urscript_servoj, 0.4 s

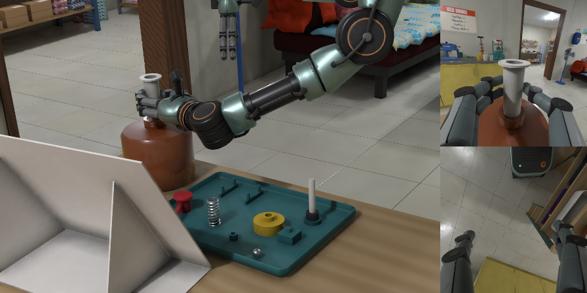R joints 15 -6 98 -7 -113 -91, 487 -203 200, 0 0 -100, 0 100 0, 126, tips 0 -75 146, 12 74 147, -12 74 147. L joints 14 13 53 117 -60 -26, 606 179 195, 66 -75 0, -75 -66 0, 27, tips 0 21 145, 12 -23 146, -12 -23 146. Torso joints 931. Base. Camera 237 1530 645, 16 -91 -38, -99 -14 -7
servoj([0.2634, -0.1131, 1.7054, -0.1188, -1.9678, -1.5870]) # right
rq_move(0) # right
set_thumb([0.000, -0.075, 0.146]) # right
set_index([0.012, 0.074, 0.147]) # right
set_middle([-0.012, 0.074, 0.147]) # right
servoj([0.2378, 0.2220, 0.9289, 2.0438, -1.0448, -0.4580]) # left
rq_move(200) # left
set_thumb([0.000, 0.021, 0.145]) # left
set_index([0.012, -0.023, 0.146]) # left
set_middle([-0.012, -0.023, 0.146]) # left
set_torso([0.931])
set_base([0.000, 0.000, 0.0000])

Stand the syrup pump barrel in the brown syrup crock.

servoj([0.2644, -0.1128, 1.7031, -0.1183, -1.9671, -1.5867]) # right
servoj([0.2486, 0.2189, 0.8982, 2.0500, -1.0536, -0.4789]) # left
rq_move(230) # left
set_thumb([0.000, 0.003, 0.139]) # left
set_index([0.012, -0.008, 0.141]) # left
set_middle([-0.012, -0.008, 0.141]) # left
set_base([0.000, 0.000, -0.0003])
